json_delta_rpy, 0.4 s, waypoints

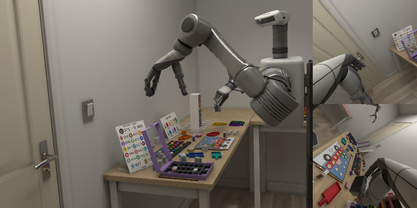R 478 -688 195, 48 13 -87, 21 95 25, 33, tips 13 15 134, 17 81 135, 7 48 68, -11 47 60. L 394 513 456, 0 0 -100, -100 0 0, 104, tips 9 10 133, 25 -112 135, 7 -113 135, -11 -113 131. Base. Camera -14 1653 609, 36 -92 -16, -93 -36 -6

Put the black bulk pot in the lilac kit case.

{"right": {"position": {"x": 57.6, "y": 116.1, "z": 65.0}, "rotation": {"roll": 11.8, "pitch": 2.9, "yaw": 5.4}, "grip": 0.17, "thumb": {"thumb_x": 1.0, "thumb_y": 16.4, "thumb_z": -2.1}, "index": {"index_x": 1.3, "index_y": -15.1, "index_z": -2.6}, "middle": {"middle_x": 0.0, "middle_y": -0.5, "middle_z": 0.4}, "ring": {"ring_x": 0.0, "ring_y": 0.1, "ring_z": 0.0}}, "left": {"position": {"x": 0.1, "y": 0.2, "z": -0.1}, "rotation": {"roll": -0.1, "pitch": -0.1, "yaw": 0.0}}}
